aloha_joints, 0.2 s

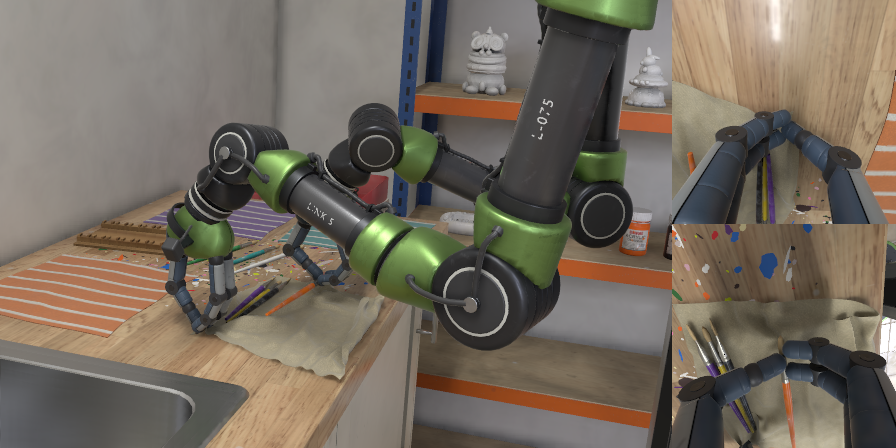R joints -28 -10 123 -23 -80 -147, 420 -86 939, 0 0 -100, -99 13 0, 0, tips 0 -7 128, 12 7 131, -12 8 132. L joints -18 4 107 -10 -73 -166, 526 91 931, -2 0 -100, 100 -7 -2, 0, tips 0 6 146, 12 -2 148, -12 -4 148. Torso joints 697. Base. Camera 86 950 1330, 28 -92 -27, -95 -30 5
[-0.321, 0.073, 1.869, -0.167, -1.279, -2.898, 0.00, 0.000, 0.006, 0.146, 0.012, -0.002, 0.148, -0.012, -0.004, 0.148, -0.494, -0.169, 2.145, -0.394, -1.390, -2.559, 0.00, 0.000, -0.007, 0.128, 0.012, 0.007, 0.131, -0.012, 0.008, 0.132, 0.697, 0.000, 0.000, 0.000]

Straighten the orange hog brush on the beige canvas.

[-0.321, 0.073, 1.869, -0.167, -1.279, -2.897, 0.00, 0.000, -0.012, 0.137, 0.012, 0.013, 0.140, -0.012, 0.011, 0.140, -0.498, -0.167, 2.142, -0.394, -1.389, -2.555, 0.00, 0.000, -0.002, 0.126, 0.012, 0.001, 0.127, -0.012, 0.002, 0.128, 0.697, 0.000, 0.000, 0.000]
